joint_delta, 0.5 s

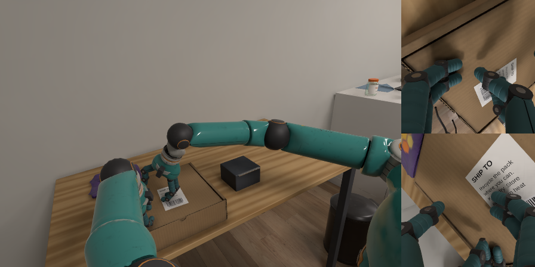R joints 125 30 -67 57 67 -80 -136, 730 19 919, 51 7 -86, -85 -16 -51, 64, tips 0 -42 146, 12 39 147, -12 39 147. L joints 133 58 -96 71 -59 59 -23, 690 101 904, 26 -41 -87, 46 -74 49, 16, tips 0 17 145, 12 -16 147, -12 -16 147. Torso joints 324. Base. Camera 248 439 1362, 52 -76 -39, -84 -53 -9

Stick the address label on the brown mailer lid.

R496501499549493484544506t500500500i500505500m500507500 L493497498498500496497508t500499500i500491502m500493501 B500500500
